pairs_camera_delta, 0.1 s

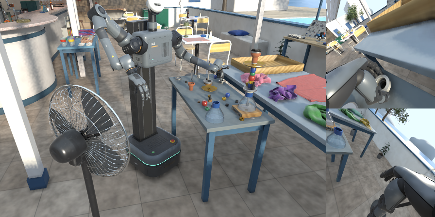R -133 -84 1406, 1 89 45, 68 32 -66, 96, tips 17 -13 122, 29 106 123, 6 107 125, -18 107 121. L 561 -272 2208, 15 90 41, -28 44 -86, 46, tips 17 -15 124, 26 -77 125, 6 -77 124, -13 -40 66. Base. Camera 1492, -1 -89 -45

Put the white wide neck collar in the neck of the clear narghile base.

R: position x=+0 y=+0 z=+0 | L: position x=+0 y=-8 z=-4 grip=-17 thumb thumb_x=+4 thumb_y=-39 thumb_z=-12 index index_x=-1 index_y=+18 index_z=-4 middle middle_x=+0 middle_y=+18 middle_z=-6 ring ring_x=+0 ring_y=+0 ring_z=-2 | base forward=+0 left=+0 turn_left=+0.0
